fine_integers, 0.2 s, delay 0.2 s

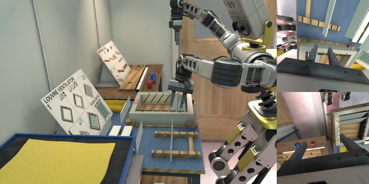R 381 -269 346, 0 0 -100, 0 100 0, 110. L 406 148 129, 21 -1 -98, 98 -6 21, 34. Base. Camera 456 1214 609, 11 -93 -36, -99 -9 -6
38060,-26929,34631,-7,31414,17,11000,40609,14820,12937,21679,20434,2131,3374,0,0,0

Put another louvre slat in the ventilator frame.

38073,-26937,34641,-5,31416,5,11000,42733,22868,13628,22757,21471,164,4175,0,-1,-1
